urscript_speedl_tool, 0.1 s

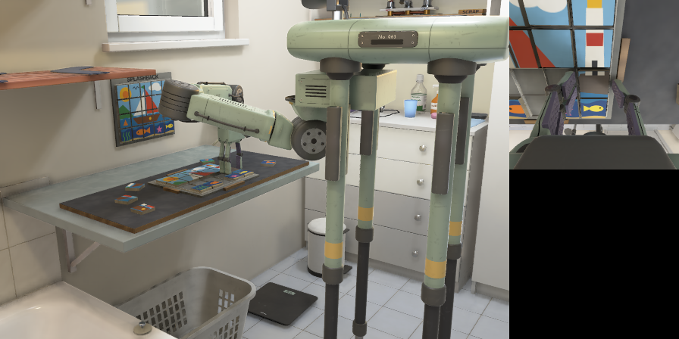R -84 444 1671, 0 100 0, 62 0 79, 59. Base. Camera 490, 0 26 96, 100 2 0

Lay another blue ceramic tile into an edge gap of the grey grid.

speedl(in_tool([0.000, 0.005, -0.051, 0.00, 0.00, 0.00]), a=5)
rq_move(131)
set_base([0.000, 0.000, 0.00])
